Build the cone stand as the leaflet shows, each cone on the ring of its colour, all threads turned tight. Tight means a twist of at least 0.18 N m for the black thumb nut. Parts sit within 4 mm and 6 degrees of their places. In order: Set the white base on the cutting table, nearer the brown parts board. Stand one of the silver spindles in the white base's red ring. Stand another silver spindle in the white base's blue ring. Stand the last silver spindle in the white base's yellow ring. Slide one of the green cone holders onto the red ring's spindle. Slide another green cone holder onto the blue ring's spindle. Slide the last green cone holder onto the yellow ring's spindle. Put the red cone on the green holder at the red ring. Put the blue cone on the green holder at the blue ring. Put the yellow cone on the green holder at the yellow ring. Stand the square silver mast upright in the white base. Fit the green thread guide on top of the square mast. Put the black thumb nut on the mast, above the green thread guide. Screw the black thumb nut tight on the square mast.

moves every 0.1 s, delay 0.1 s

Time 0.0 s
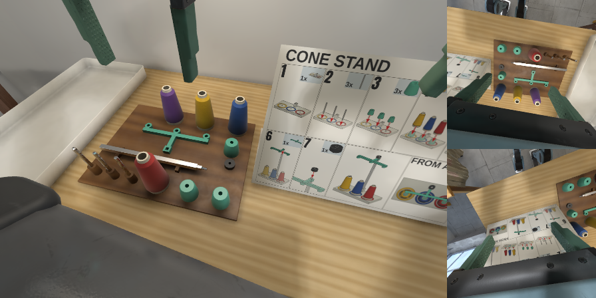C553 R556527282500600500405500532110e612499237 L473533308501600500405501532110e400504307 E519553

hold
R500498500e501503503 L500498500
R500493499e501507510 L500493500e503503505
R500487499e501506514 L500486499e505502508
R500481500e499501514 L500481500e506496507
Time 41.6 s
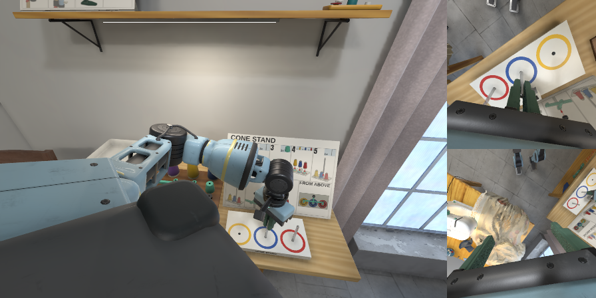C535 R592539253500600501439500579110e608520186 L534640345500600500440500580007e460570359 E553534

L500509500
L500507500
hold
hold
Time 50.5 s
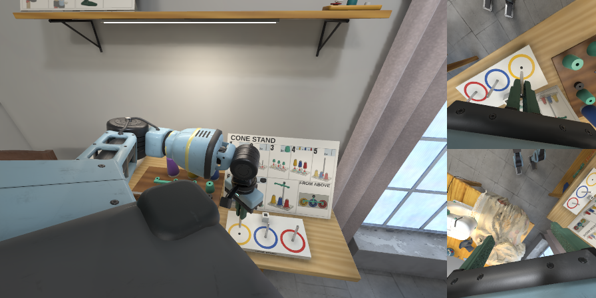C535 R592539253500600501439500579110e608520186 L511632348500600501437499578007e436566358 E553534

hold
hold
hold
L499503500
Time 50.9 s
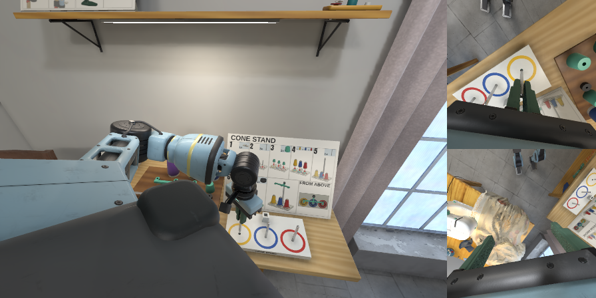C535 R592539253500600501439500579110e608520186 L512636348500600501439499579007e437567358 E553534

L499507500500500499500
L500510500
L500511500
L500511500
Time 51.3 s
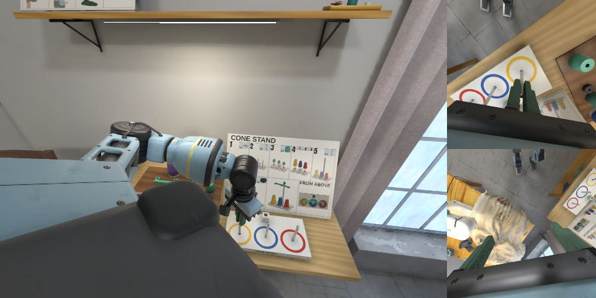C535 R592539253500600501439500579110e608520186 L511639348501600501439500579007e437568358 E553534

L500511500
L500510500
L500507500
hold
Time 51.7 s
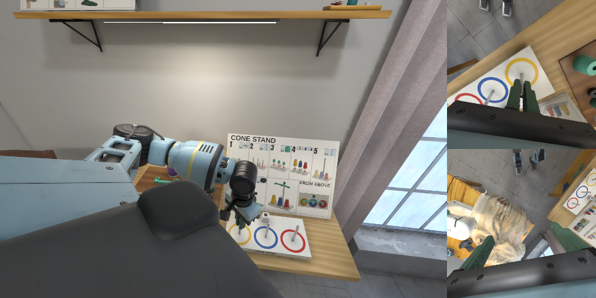C535 R592539253500600501439500579110e608520186 L511643348501600501439500579007e437569357 E553534

hold
L500501500500500500540
L500501500500500500540
L500501500500500500540
L500500500500500500539
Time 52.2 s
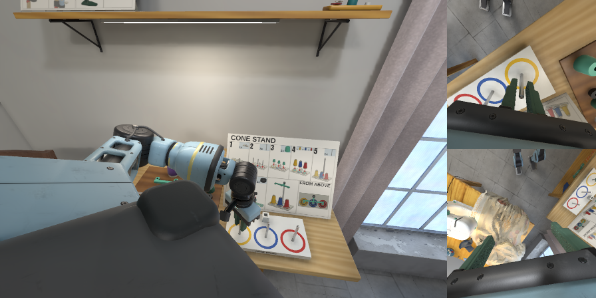C535 R592539253500600501439500579110e608520186 L511644348501600501439500580025e437570357 E553534

hold
hold
L500497500
L500484500
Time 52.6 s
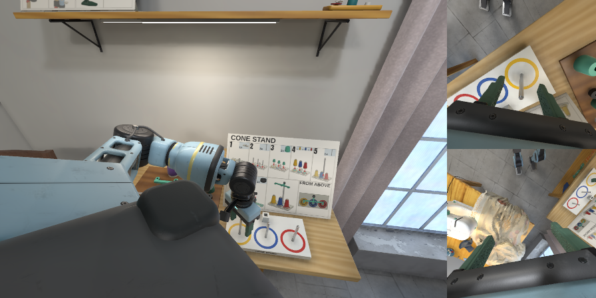C535 R592539253500600501439500579110e608520186 L511644348501600501439500580064e437570357 E553534

L498470501
L491463506500498500500
L481466511500496501500
L469480518500494501500
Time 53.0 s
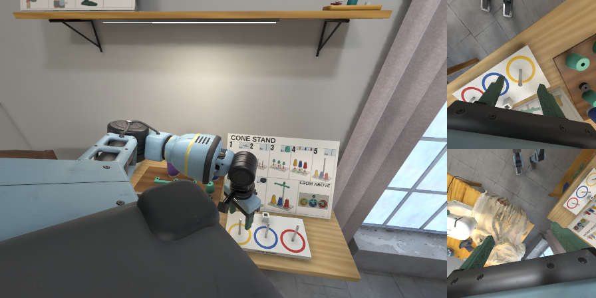C535 R592539253500600501439500579110e608520186 L510633348501600501439500579064e434566357 E553534

L461496523499494500500
L456503527499494500500
L457505526500494500500
L460514524500493500500
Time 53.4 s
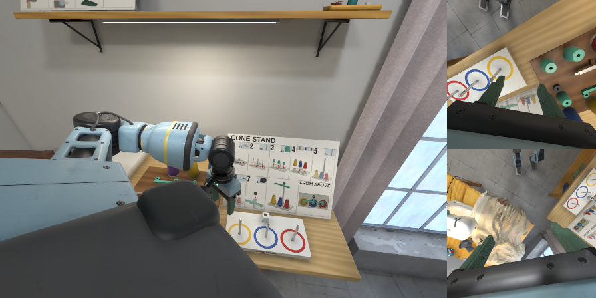C535 R592539253500600501439500579110e608520186 L494629358501600500432500573064e419558353 E553534

L466524520499494500500
L477530513499495501500
L490528506500496501500
L497518502
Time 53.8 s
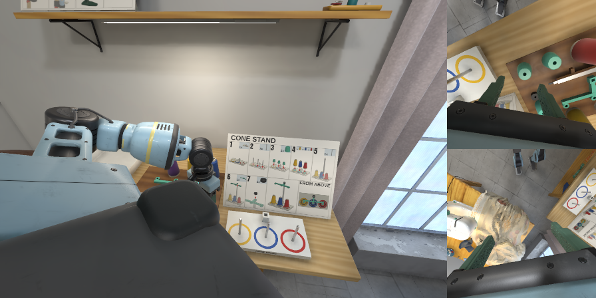C535 R592539253500600501439500579110e609520186 L480637366500600500426500567064e411554349 E553534

hold
hold
hold
L500512499
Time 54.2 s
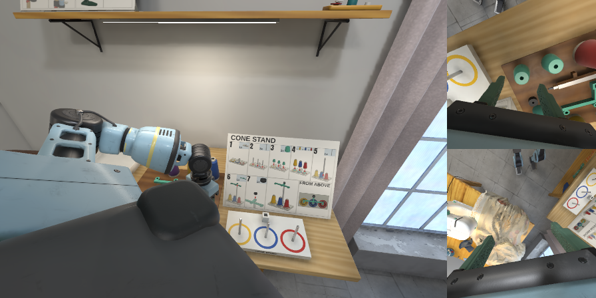C535 R592539253500600501439500579110e608520186 L479642367500600500424500566064e412556349 E553534

L500523499500499499500
L500527500
L500523500
L500514500
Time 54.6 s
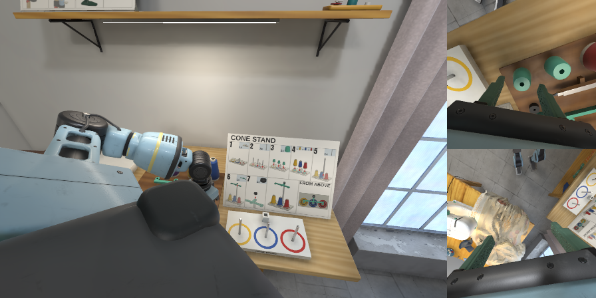C535 R592539253500600501439500579110e608520186 L479650366500600500424500565064e414558350 E553534

hold
hold
hold
hold
L500500500500500500460
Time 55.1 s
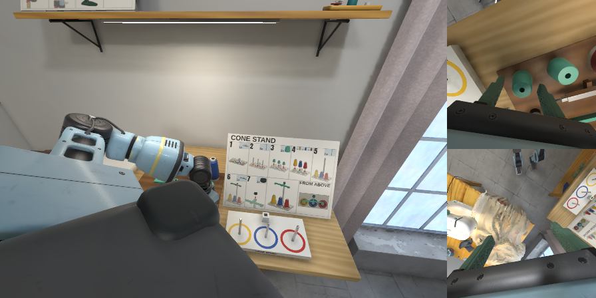C535 R592539253500600501439500579110e608520186 L479653367501600500424500565064e415560350 E553534

L500500500500500500460
L500500500500500500460
L500500500500500500460
L500500500500500500490
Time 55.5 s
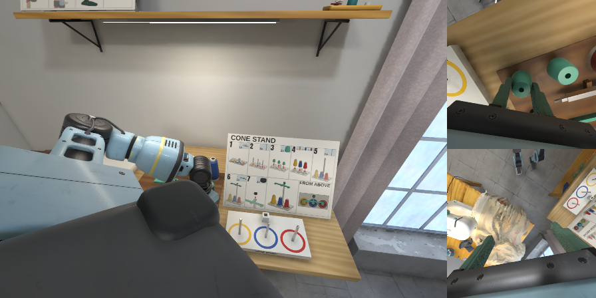C535 R592539253500600501439500579110e608520186 L479653367501600500424500565036e415559350 E553534

L500500500500500500490
L500491500500501500490
L500476500
L502462499500502500500
